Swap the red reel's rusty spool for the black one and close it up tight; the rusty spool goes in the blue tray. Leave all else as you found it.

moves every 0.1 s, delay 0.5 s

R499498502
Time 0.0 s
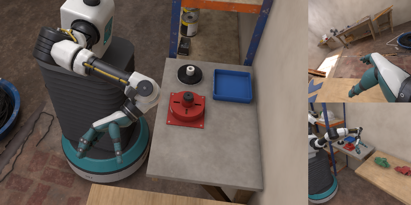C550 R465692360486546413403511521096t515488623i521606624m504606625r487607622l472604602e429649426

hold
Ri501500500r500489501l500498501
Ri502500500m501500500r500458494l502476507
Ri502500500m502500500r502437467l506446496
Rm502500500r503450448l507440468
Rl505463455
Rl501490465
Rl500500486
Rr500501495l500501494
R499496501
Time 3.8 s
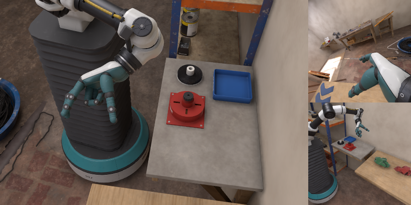C550 R464643360486546412403512521096t515488623i523606624m506606625r490540566l479539560e432597433

hold
hold
hold
hold
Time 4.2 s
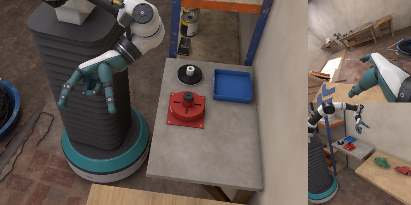C550 R465636360486546412403511521096t515488623i523606624m506606625r490540566l479539560e433589432

hold
R499498502501500499500
R499501501
R498505500502500498500
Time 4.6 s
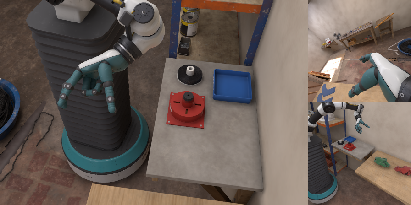C550 R465636360486546412403511521096t515488623i523606624m506606625r490540566l479539560e433590432

R498509500504500497500
R497513500505500495500
R497517500506499494500
R497522500507499492500
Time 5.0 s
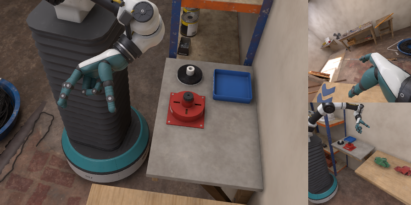C550 R465636360486547413403512521096t515488623i523606624m506606625r490540566l479539560e432590432

R497525501509500491500
R498528502510500490500
R499531503511500488500
R501534505512500487500
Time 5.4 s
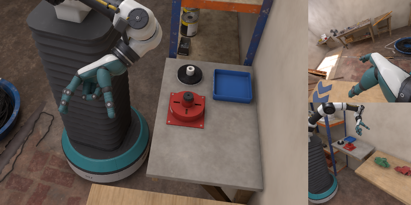C550 R464644359491555417404517522096t515488623i523606624m506606625r490540566l479539560e430592430

R502536507513500486500
R504538509513501484500
R507539511514502482500
R510539513515502480500
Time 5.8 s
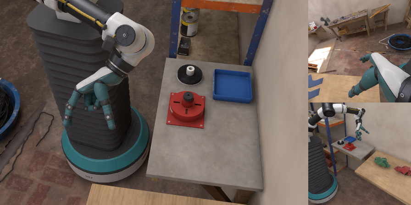C550 R464658360500567426408529526096t515488623i523606624m506606625r490540566l479539560e425597425

R512539516515503479500
R515538518516504478500
R518536520517505477500
R521533522517506476500
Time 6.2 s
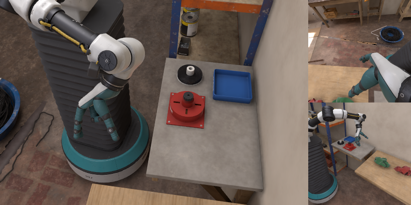C550 R467675364516579440417543535096t515488623i523606624m506606625r490540566l479539560e417605420

R524530524517507475500
R526525523517508474500
R529522523518511473500
R532517520518513473500
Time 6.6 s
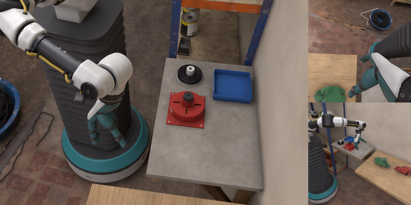C550 R475692372539582458436557552096t515488623i523606624m506606625r490540566l479539560e409617415

R535511515516516472500
R538504509515521470500
R539498502514525470500
R537492496513527472500
